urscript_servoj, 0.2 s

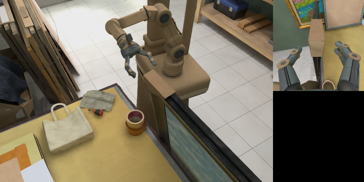R joints 89 16 83 29 120 -46, 272 -263 472, 93 19 -31, 15 -98 -12, 76, tips 0 -46 122, 10 44 123, -10 44 123. Torso joints 476. Camera 892 -524 1066, -64 24 -73, 37 93 -2
servoj([1.5616, 0.2807, 1.4551, 0.5105, 2.0912, -0.7967])
rq_move(72)
set_thumb([0.000, -0.046, 0.122])
set_index([0.010, 0.044, 0.123])
set_middle([-0.010, 0.044, 0.123])
set_torso([0.476])

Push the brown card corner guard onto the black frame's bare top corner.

servoj([1.5978, 0.2976, 1.4031, 0.4643, 2.1661, -0.8198])
set_middle([-0.010, 0.045, 0.123])
